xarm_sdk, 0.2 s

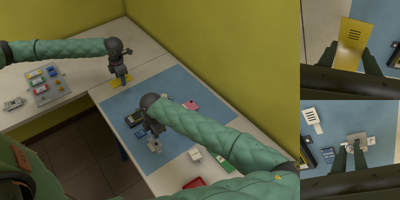R 572 -21 60, 2 0 -100, -25 -97 0, 16. L 682 310 97, 0 0 -100, -25 -97 0, 52. Camera 201 -411 922, 44 47 -76, 68 -73 -6
right.set_servo_cartesian([571.8, -20.8, 59.6, -179.9, -0.9, -14.3])
right.set_gripper_position(127)
left.set_servo_cartesian([682.0, 309.9, 96.6, 179.9, 0.1, -14.5])
left.set_gripper_position(399)

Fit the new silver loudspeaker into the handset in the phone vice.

right.set_servo_cartesian([599.2, 17.4, 67.2, -180.3, -2.9, -14.3])
right.set_gripper_position(97)
left.set_servo_cartesian([682.6, 310.5, 95.8, 179.8, 0.2, -14.5])
left.set_gripper_position(323)
